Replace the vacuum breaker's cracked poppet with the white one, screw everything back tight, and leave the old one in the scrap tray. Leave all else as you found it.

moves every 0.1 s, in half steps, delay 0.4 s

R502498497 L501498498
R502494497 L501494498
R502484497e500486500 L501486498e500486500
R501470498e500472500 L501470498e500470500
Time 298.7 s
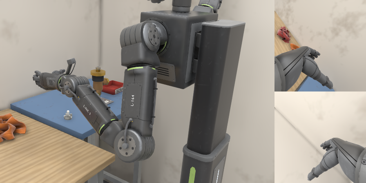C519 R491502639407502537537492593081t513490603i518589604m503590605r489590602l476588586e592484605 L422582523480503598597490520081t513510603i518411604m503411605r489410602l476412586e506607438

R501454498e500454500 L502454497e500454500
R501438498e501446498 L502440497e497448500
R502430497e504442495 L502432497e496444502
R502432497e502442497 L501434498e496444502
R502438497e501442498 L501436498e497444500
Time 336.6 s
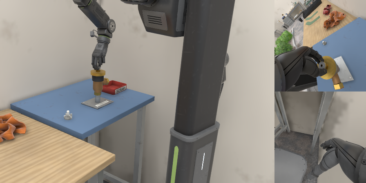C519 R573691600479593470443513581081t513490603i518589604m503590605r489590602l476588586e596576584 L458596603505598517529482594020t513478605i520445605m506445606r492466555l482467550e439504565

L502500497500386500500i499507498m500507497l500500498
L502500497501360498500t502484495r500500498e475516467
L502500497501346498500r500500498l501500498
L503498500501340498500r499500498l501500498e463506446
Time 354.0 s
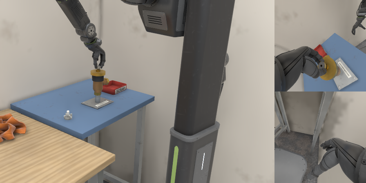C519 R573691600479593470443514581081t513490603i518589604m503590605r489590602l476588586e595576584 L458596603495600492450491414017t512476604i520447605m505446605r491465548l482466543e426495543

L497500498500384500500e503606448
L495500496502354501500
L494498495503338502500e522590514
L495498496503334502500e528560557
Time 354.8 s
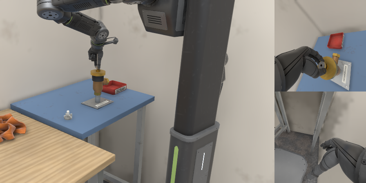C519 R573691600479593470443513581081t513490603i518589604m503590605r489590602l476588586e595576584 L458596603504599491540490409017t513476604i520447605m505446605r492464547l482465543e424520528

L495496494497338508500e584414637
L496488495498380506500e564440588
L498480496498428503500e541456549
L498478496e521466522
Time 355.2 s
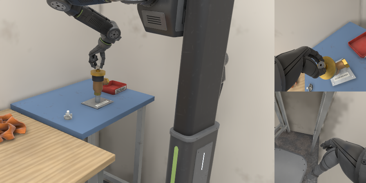C519 R572691600479593470443513581081t513490603i518589604m503590605r489590602l476588586e595576584 L458596603511599498595489471016t512475603i520447605m505445604r492464547l482465543e429513549

L499478494
Lt500490498m500504499
Lt499493499i498508498m501502500
L500496497
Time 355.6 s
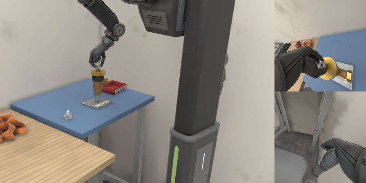C519 R573691600479593470443514581081t513490603i518589604m503590605r489590602l476588586e595576584 L458594603508600504595491531016t514476604i520447605m505447604r492464547l482465543e439501565

Lt500491498i499506498
hold
hold
L491492486
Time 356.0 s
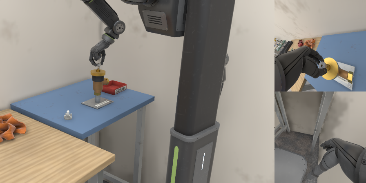C519 R573691600479593470443513581081t513490603i518589604m503590605r489590602l476588586e595576584 L458592603508600503594492534018t513477604i520447605m505447605r492464547l482465543e440498566

L481486472500504500500
L463496446499516502500
L446516421499530502500
L435544406499542502500t502489497i499507498m500503499e454498437
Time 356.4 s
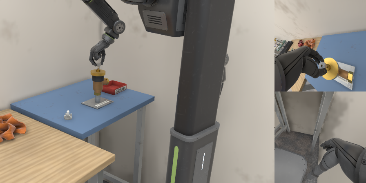C519 R573691600479593470443513581081t513490603i518589604m503590605r489590602l476588586e595576584 L458592603508600503594492534018t513477604i520447605m506447605r492464547l482465543e440498566

L431568401499552502500t502488497m500504499e451522428
L437588406499558502500t502486496i498508497m499505498e447558410
L444604413499562502500e445590391
L453620424500564503500e456610390
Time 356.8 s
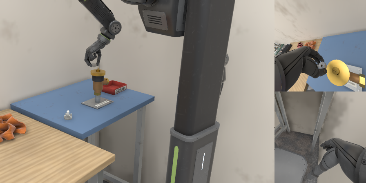C519 R573691600479593470443513581081t513490603i518589604m503590605r489590602l476588586e595576584 L452592595507600502596493526018t513477604i520447605m506447605r492464547l482465543e436496561

L460630436500564503500e472622389
L469638448500560503500e489624399
L475638460500556503500e504622409
L483626473500542503500e515612427
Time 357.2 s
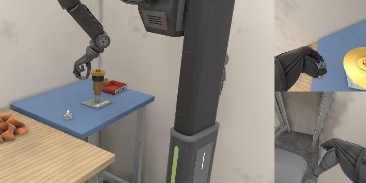C519 R573691600479593470443513581081t513490603i518589604m503590605r489590602l476588586e595576584 L443606581507600499600493495017t513476604i520447605m505447605r492464547l482465543e428502548

L488610482500528503500e524600443
L493584490502514501500e524578460
L496560495e520556475
L497536498
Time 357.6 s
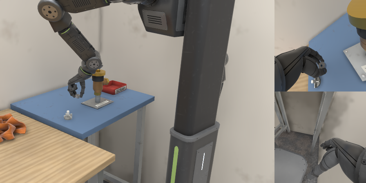C519 R573691600479593470443513581081t513490603i518589604m503590605r489590602l476588586e595576584 L438626574506600497593494464017t513476604i520447605m504447605r492464547l482465543e425521533

hold
hold
L497502500502500501500
Lt500487496
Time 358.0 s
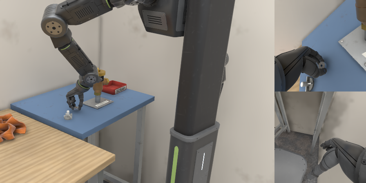C519 R573691600479593470443513581081t513490603i518589604m503590605r489590602l476588586e595576584 L437639572505600497590494456017t513476604i520447605m504447605r492464547l482465543e428534526

hold
hold
L500500500500502500500t501490497i499506498m501503499
Lt501497499i500502499m500501499e501504488
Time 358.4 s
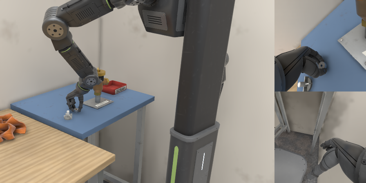C519 R573691600479593470443513581081t513490603i518589604m503590605r489590602l476588586e595576584 L437641572504600497590495456017t513476604i520447605m504447605r492464547l482465543e429536525

L500500500500504500500t501500500i500499500m500499500
L500496497t500501500i500499500e500506476
L498482499t500502500i500498500m500498500e497500470
L502462501501502498500t500502500i500498500m500498500e491490461
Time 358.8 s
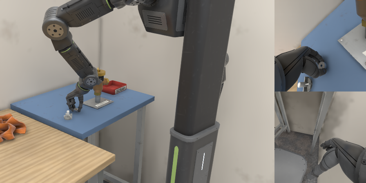C519 R573691600479593470443513581081t513490603i518589604m503590605r489590602l476588586e595576584 L437641572504600498589495456017t512476604i520447605m505446605r492464547l482465543e429536525

L506432512507502497500t500506500i500494500m500494500r500501501l500500501
L517408524514504495500t500511500i500488500m500489500
L528390540521508491500t500515500i500484500m500484500r500502505l500502504
L537382554528510488500t500517500i500482500m500482500r500501504l500501503e479450470
